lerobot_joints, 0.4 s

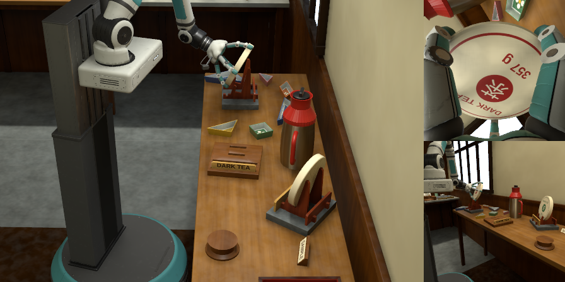R joints -66 39 126 -106 58 65, 442 367 1062, 89 0 -45, -7 99 -13, 158, tips 0 -100 139, 97 -32 138, 60 82 138, -59 82 138, -96 -31 138. Torso joints 836. Base. Camera 1030 -1962 2203, -25 81 -53, 96 29 0
{"j1.pos": -66.5, "j2.pos": 38.9, "j3.pos": 125.8, "j4.pos": -105.6, "j5.pos": 57.8, "j6.pos": 65.1, "grip.pos": 100, "thumb_x.pos": 0.0, "thumb_y.pos": -100.2, "thumb_z.pos": 139.0, "index_x.pos": 96.8, "index_y.pos": -31.9, "index_z.pos": 137.6, "middle_x.pos": 60.0, "middle_y.pos": 82.1, "middle_z.pos": 137.9, "ring_x.pos": -59.3, "ring_y.pos": 82.2, "ring_z.pos": 138.1, "little_x.pos": -95.8, "little_y.pos": -31.1, "little_z.pos": 138.3, "t1.pos": 835.9, "forward.pos": 0.0, "left.pos": 0.0, "turn_left.pos": 0.0}

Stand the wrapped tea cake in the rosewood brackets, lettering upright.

{"j1.pos": -75.1, "j2.pos": 52.7, "j3.pos": 113.6, "j4.pos": -112.6, "j5.pos": 67.8, "j6.pos": 87.5, "grip.pos": 100, "thumb_x.pos": 0.0, "thumb_y.pos": -78.3, "thumb_z.pos": 146.9, "index_x.pos": 59.8, "index_y.pos": -15.9, "index_z.pos": 149.6, "middle_x.pos": 36.6, "middle_y.pos": 48.2, "middle_z.pos": 150.0, "ring_x.pos": -35.7, "ring_y.pos": 49.0, "ring_z.pos": 150.0, "little_x.pos": -60.5, "little_y.pos": -17.5, "little_z.pos": 149.1, "t1.pos": 836.1, "forward.pos": 0.0, "left.pos": 0.0, "turn_left.pos": 0.0}
